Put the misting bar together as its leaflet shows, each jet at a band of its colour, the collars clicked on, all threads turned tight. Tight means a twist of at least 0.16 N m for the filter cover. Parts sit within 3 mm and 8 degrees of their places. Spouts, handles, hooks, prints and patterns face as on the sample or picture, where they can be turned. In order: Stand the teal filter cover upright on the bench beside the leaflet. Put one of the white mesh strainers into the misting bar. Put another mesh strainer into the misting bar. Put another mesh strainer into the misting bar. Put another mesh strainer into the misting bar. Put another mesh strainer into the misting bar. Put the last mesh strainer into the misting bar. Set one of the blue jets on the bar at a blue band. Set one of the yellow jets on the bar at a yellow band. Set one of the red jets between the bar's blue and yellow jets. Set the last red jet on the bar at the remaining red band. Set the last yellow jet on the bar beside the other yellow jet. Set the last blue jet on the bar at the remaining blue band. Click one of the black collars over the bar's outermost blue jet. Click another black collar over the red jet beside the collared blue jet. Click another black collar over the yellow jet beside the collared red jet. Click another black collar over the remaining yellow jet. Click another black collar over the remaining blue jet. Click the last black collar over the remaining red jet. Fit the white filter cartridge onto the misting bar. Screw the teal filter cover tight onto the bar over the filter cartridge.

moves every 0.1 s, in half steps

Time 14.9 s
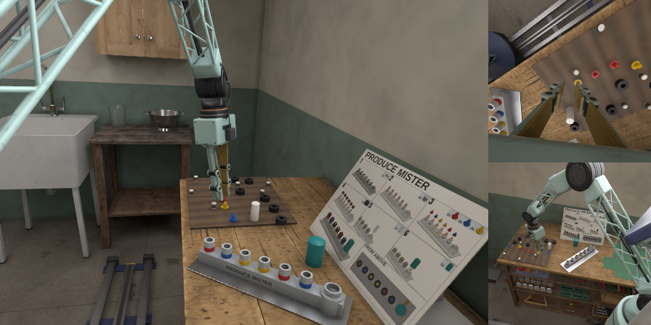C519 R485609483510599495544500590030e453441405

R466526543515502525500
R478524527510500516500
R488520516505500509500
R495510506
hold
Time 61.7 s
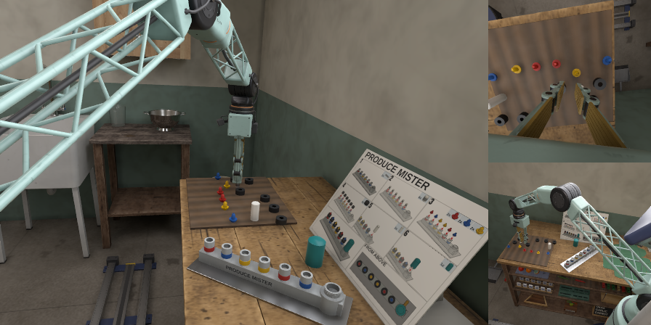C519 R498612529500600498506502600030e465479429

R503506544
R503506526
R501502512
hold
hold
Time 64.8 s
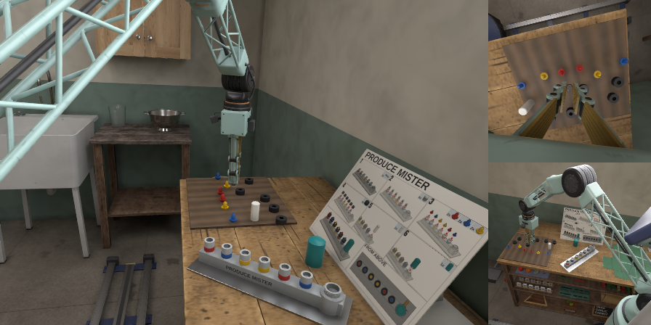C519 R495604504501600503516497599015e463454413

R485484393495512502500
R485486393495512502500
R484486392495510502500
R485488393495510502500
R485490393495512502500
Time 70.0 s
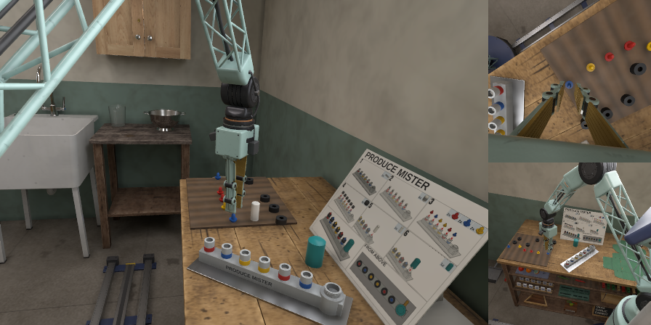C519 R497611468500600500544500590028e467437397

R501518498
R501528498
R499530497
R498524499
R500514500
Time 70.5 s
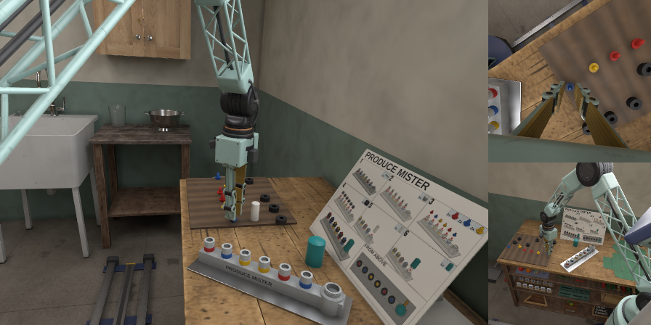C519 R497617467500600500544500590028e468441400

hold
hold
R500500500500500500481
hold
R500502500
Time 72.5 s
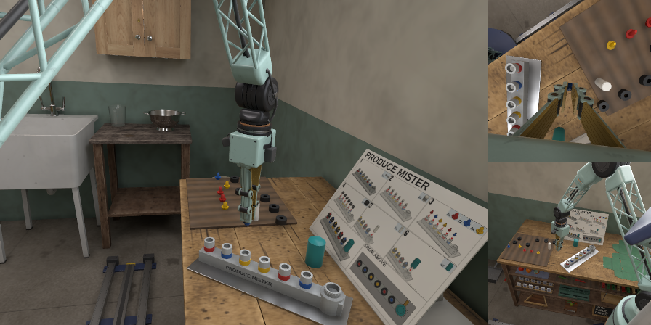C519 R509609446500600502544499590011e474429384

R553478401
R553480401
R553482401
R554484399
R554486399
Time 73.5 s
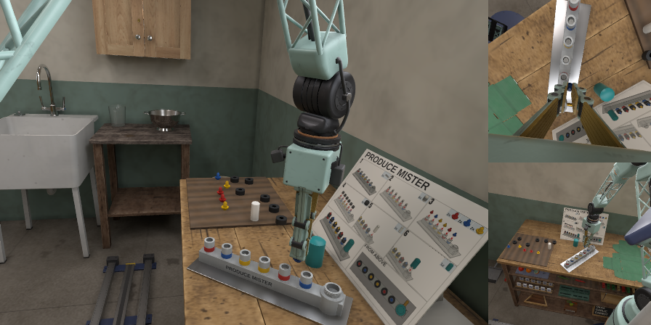C519 R536601396499600502544498590011e490417352

R521502461
R514502476
R505502489
hold
hold
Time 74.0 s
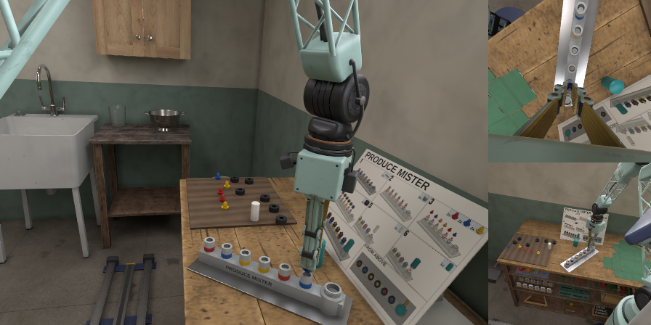C519 R539602390500600501544499590011e492417349

hold
R500506500
R500510500
R500514500
R500514500
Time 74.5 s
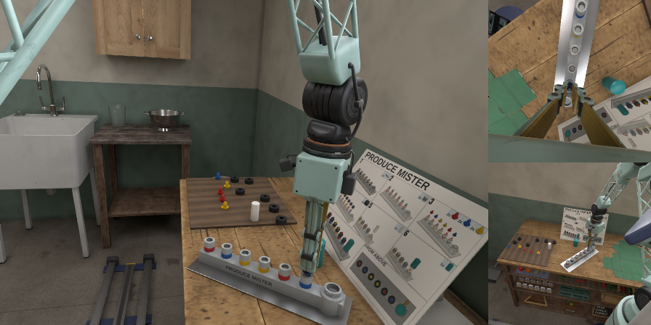C519 R540603390500600500544500590011e493418350

R500514500
R500512500500500500511
hold
hold
hold
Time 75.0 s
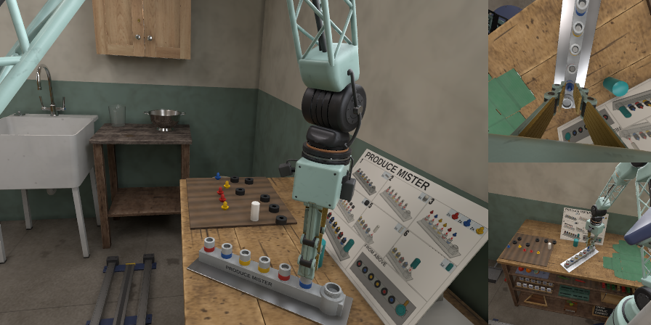C519 R540606390500600500544500590023e494419352

hold
hold
R500486500
R499474502
R494466513
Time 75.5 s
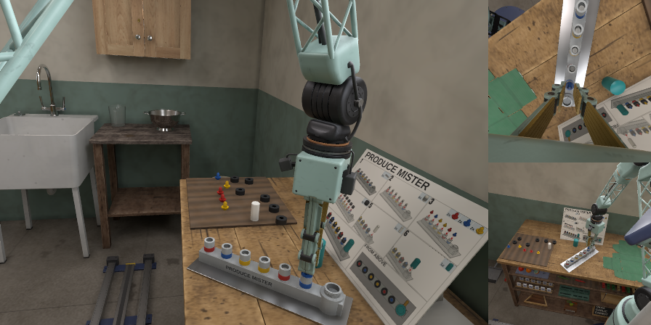C519 R539602390500600500544500590023e492418350

R485470531500500500506
R471478559
R459486585
R451498601
R447504603
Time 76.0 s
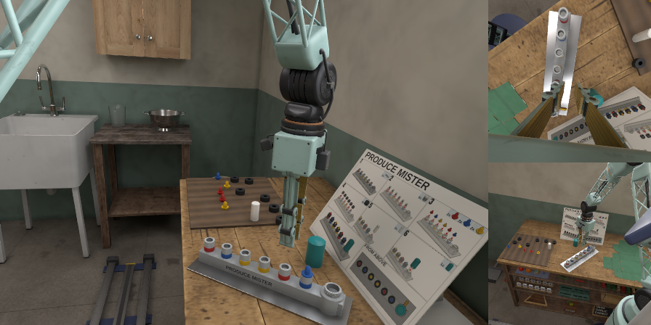C519 R529598410501600499544500590029e484417358

R447506603
R447510603
R447512603
R448512606
R448514606
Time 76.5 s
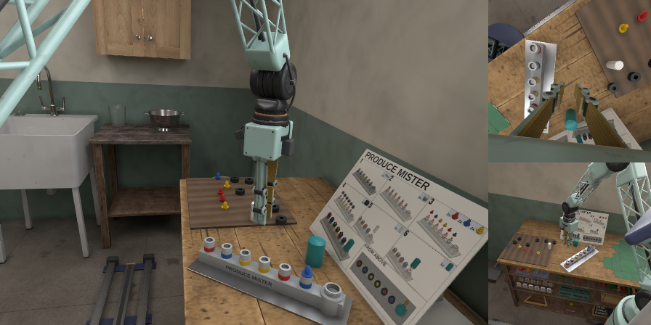C519 R515600437501600498544501590029e476423374

R448516606
R447518603
R449518604
R447520603
R450522602
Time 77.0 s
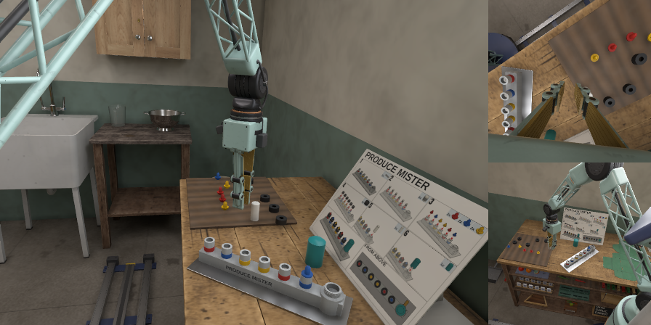C519 R501605464501600498544501590029e468433391

R452522599
R454522594
R461522579
R470520561
R481514540
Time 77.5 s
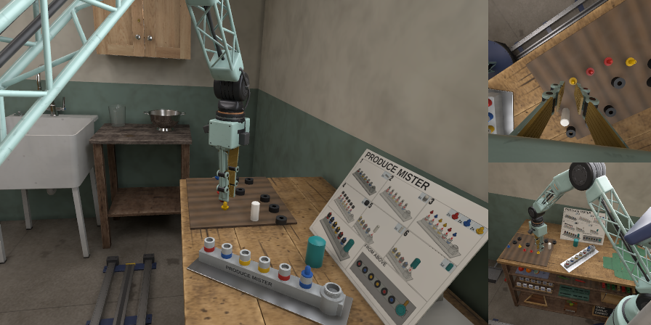C519 R490610485501600498544501590029e462444405

R490510524
R497506512
hold
hold
hold
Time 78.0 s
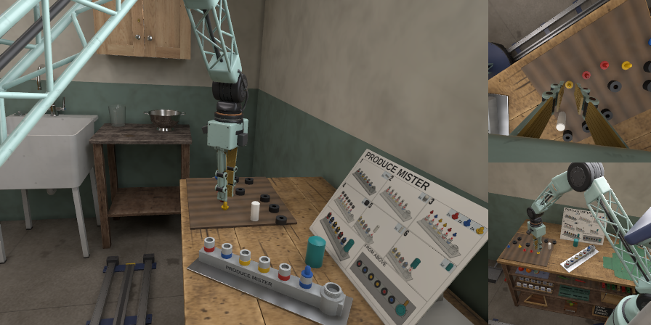C519 R489611487500600500544500590029e461445406

R501510498
R501518498
R501528498
R501530498
R501524498
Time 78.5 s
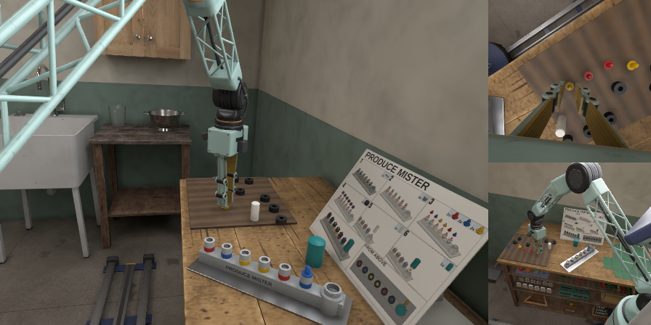C519 R490617487500600500544500590029e462448408

R500514500
hold
hold
R500500500
R500500500500500500481
R500502500
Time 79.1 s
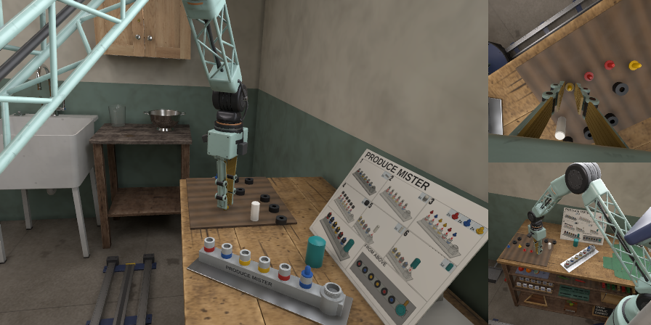C519 R490618487500600500544500590027e462449409

hold
hold
R500500500500500500497
hold
R500500500500500500497
R500500500500500500497
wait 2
R502494496
R504486487
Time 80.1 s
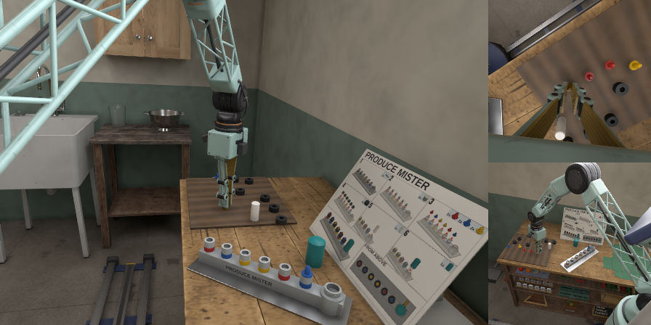C519 R490618486500600500544500590011e462448409

R511476463
R519472438
R527472413
R531472399
R535472392
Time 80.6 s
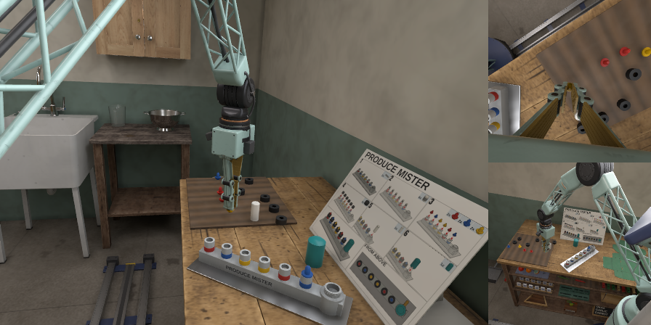C519 R495611469500600501544499590011e465437397

R535472392
R533476391
R533478391
R536480391
R535482388
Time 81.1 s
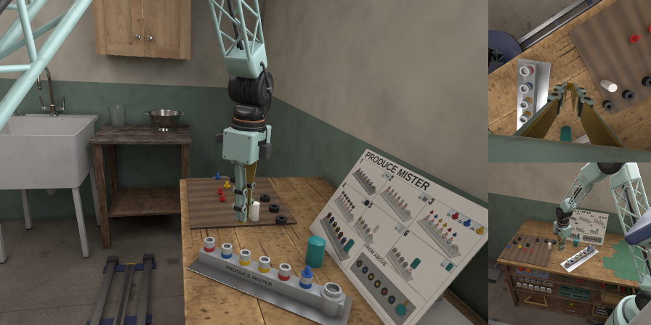C519 R505605440500600502544498590011e471424379

R534484390
R535486392
R534490394
R531492399
R527496417
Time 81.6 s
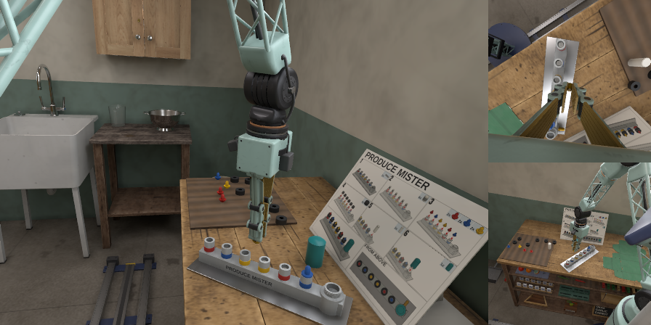C519 R514602412500600502544498590011e476416362

R521500434
R513504455
R509504473
R503502488
hold
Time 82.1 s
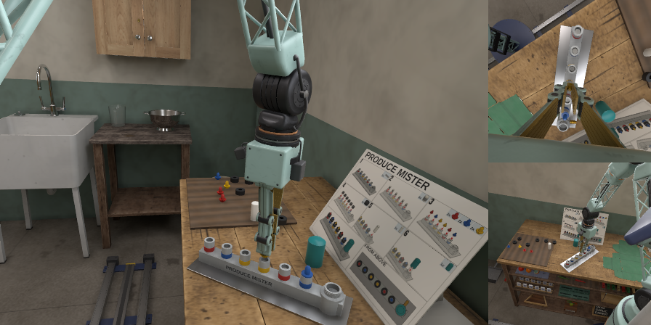C519 R517602401500600501544499590011e479414357

hold
hold
R502506501
R501510503
R501514503
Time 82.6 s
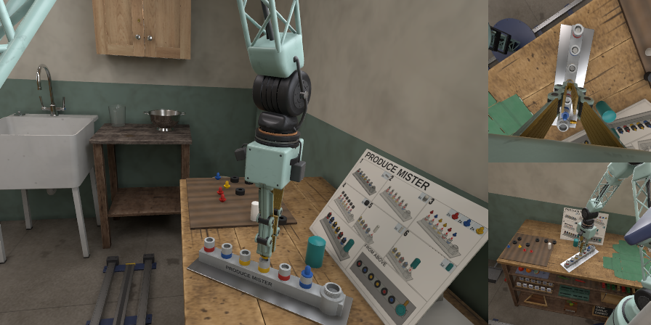C519 R517603401500600500544500590011e480415358

R500514500
R501514498
R500510500500500500510
R500506500
R500502500
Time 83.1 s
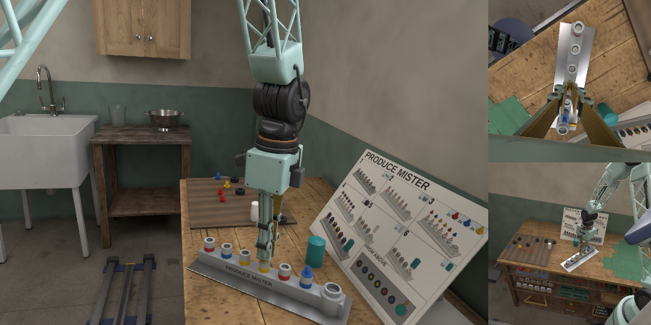C519 R517606401500600500544500590016e481417360

hold
hold
hold
R500486500
R499474502
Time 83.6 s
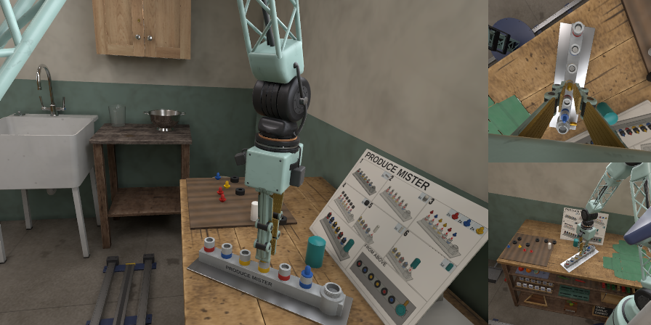C519 R517604401500600500544500590022e481416359

R496466513
R492470530500500500506
R483478558
R475486583
R470498603
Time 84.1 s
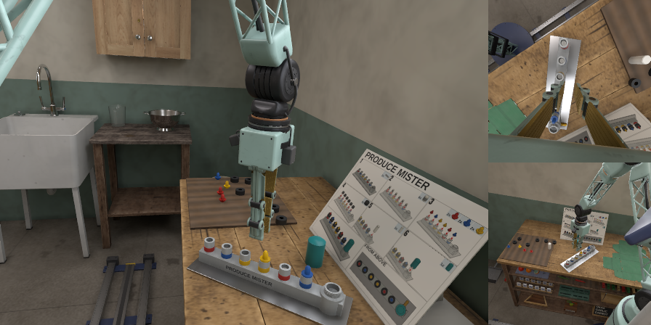C519 R513598416500600499544500590028e475415361

R470504608
R467508609
R467508609
R467510609
R469514609
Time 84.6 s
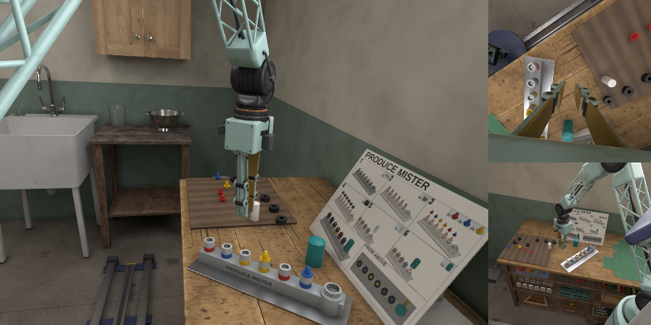C519 R504600444501600498544502590028e469423378

R469516609
R469516609
R468516607
R468518607
R469522609
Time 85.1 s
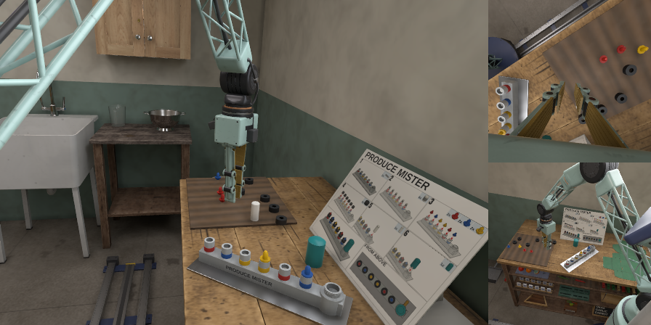C519 R495604473500600498544502590028e464435395

R470522608
R472522604
R473522596
R478522581
R484520561
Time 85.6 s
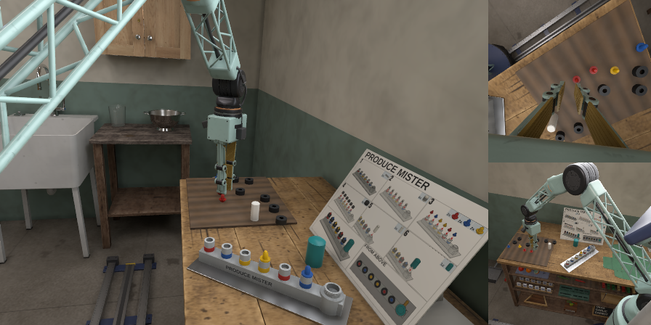C519 R488609497500600498544502590028e460449411

R490514539
R495512524
hold
R501502503
R500500500
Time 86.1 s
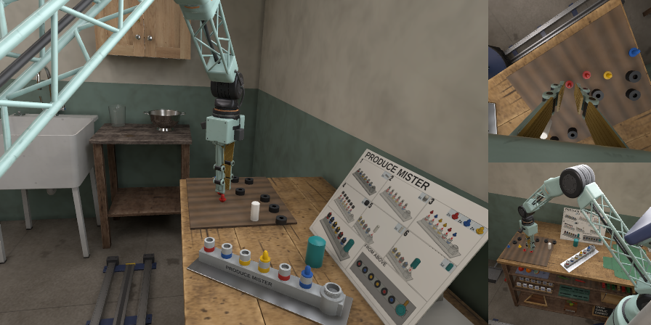C519 R487611502500600500544500590028e459453414

hold
R500502500
R500508500
R500518500
R500528500
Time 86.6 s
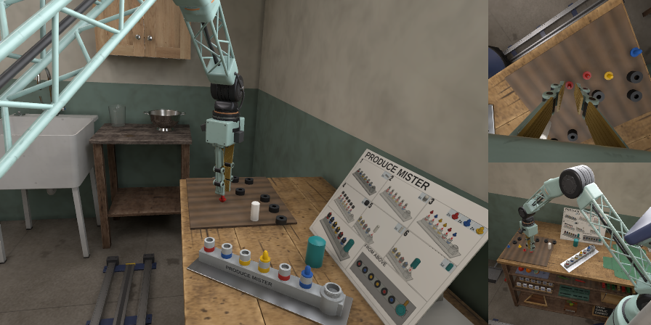C519 R486614502500600500544500590028e459454414

R501530498
R501524498
R500514500
hold
hold
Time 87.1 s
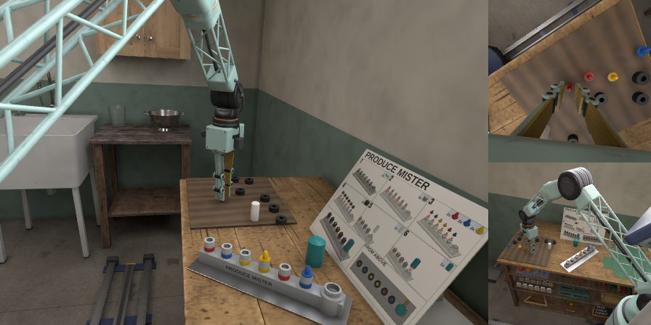C519 R486618501500600500544500590028e460456416

R500500500500500500481
hold
R500502500
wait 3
R500500500500500500497
hold
hold
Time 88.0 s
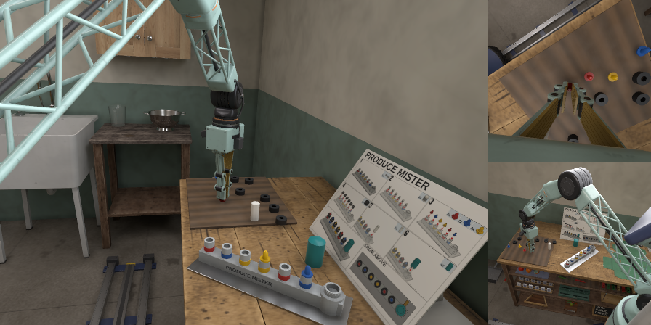C519 R486618501500600500544500590011e460457416

R502494496
R503484488
R512476466
R522474442
R534474416
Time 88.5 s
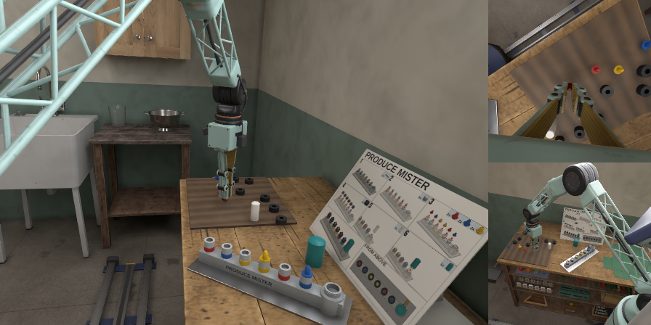C519 R490614493500600500544499590011e461451411

R538472403
R540472395
R541474393
R541474393
R541476393
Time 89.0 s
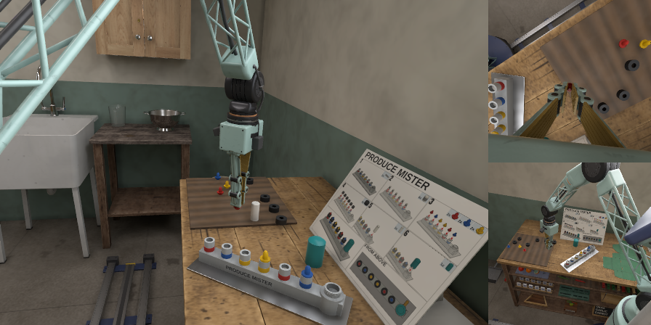C519 R501606465500600502544498590011e467435394

R541478393
R542480391
R542480391
R541480393
R542484391
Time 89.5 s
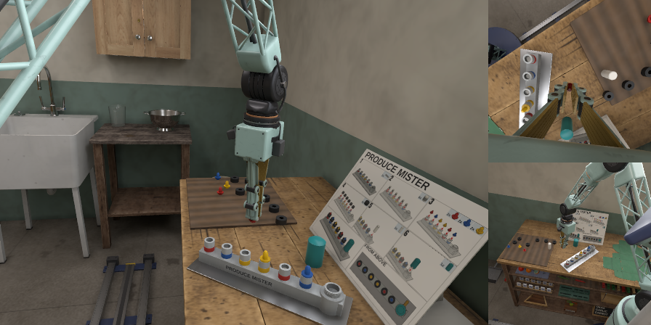C519 R512601437500600502544498590011e474424376

R542486391
R544488392
R542492391
R540496395
R537502400
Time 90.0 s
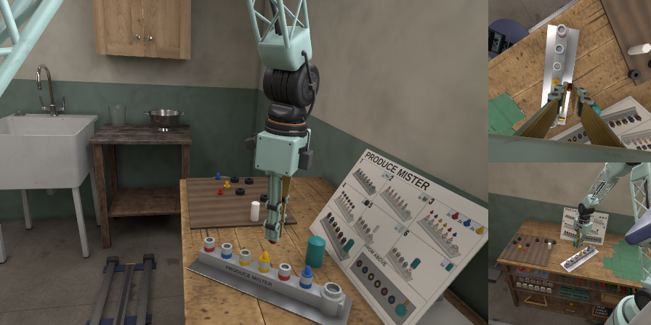C519 R523599408500600502544499590011e480416359

R533506418
R526512437
R517514460
R510514476
hold
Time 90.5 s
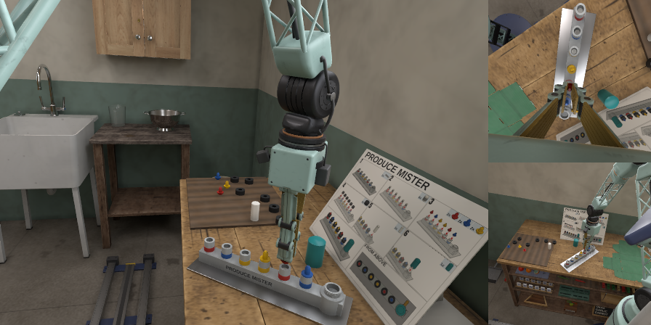C519 R528602396500600501544499590011e485416353

hold
R500500500
hold
hold
hold
R500504500
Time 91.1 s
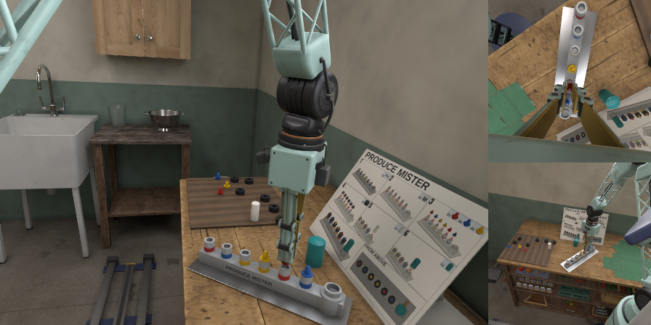C519 R528602396500600500544500590011e485416353

R500510500
R499514502
R500514500
R500512500
R500510500501500498511
